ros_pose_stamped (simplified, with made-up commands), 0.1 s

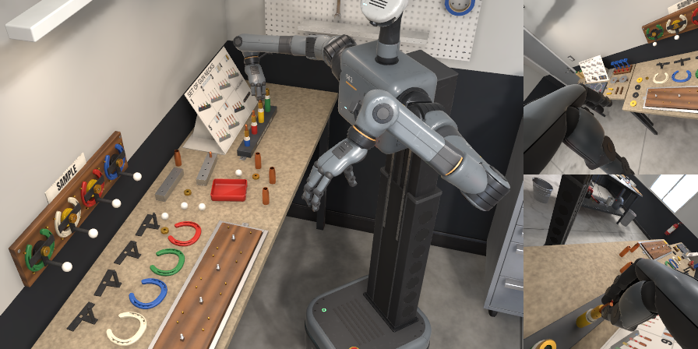R 142 -691 1014, -1 0 -100, 25 97 0, 0, tips 16 38 123, 24 56 125, 6 50 122, -13 40 64. L 472 379 1431, 0 0 -100, -100 0 0, 96, tips 17 13 122, 29 -106 123, 6 -107 125, -18 -107 121. Base. Camera 1051 1259 2318, -33 -71 -63, -90 44 -3
right_pose: {position: {x: 0.1423, y: -0.6910, z: 1.0139}, orientation: {x: -0.127, y: -0.992, z: 0.000, w: 0.004}}
right_gripper: {position: 0.0000}
right_thumb: {thumb_x: 0.0161, thumb_y: 0.0384, thumb_z: 0.1230}
right_index: {index_x: 0.0243, index_y: 0.0561, index_z: 0.1252}
right_middle: {middle_x: 0.0056, middle_y: 0.0497, middle_z: 0.1217}
right_ring: {ring_x: -0.0132, ring_y: 0.0403, ring_z: 0.0639}
left_pose: {position: {x: 0.4718, y: 0.3791, z: 1.4307}, orientation: {x: -0.707, y: 0.707, z: 0.000, w: 0.000}}
left_gripper: {position: 0.0960}
left_thumb: {thumb_x: 0.0169, thumb_y: 0.0127, thumb_z: 0.1219}
left_index: {index_x: 0.0291, index_y: -0.1060, index_z: 0.1235}
left_middle: {middle_x: 0.0056, middle_y: -0.1069, middle_z: 0.1246}
left_ring: {ring_x: -0.0180, ring_y: -0.1070, ring_z: 0.1210}
base: {forward: 0.0000, left: 0.0000, turn_left: 0.000}

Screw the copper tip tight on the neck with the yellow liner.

right_pose: {position: {x: 0.1431, y: -0.6899, z: 1.0157}, orientation: {x: -0.183, y: -0.983, z: -0.001, w: 0.004}}
right_thumb: {thumb_x: 0.0191, thumb_y: 0.0579, thumb_z: 0.1157}
right_index: {index_x: 0.0233, index_y: 0.0430, index_z: 0.1205}
right_middle: {middle_x: 0.0056, middle_y: 0.0467, middle_z: 0.1204}
right_ring: {ring_x: -0.0132, ring_y: 0.0403, ring_z: 0.0609}
left_pose: {position: {x: 0.4724, y: 0.3805, z: 1.4302}, orientation: {x: -0.707, y: 0.707, z: 0.000, w: 0.000}}
base: {forward: -0.0001, left: 0.0000, turn_left: 0.001}
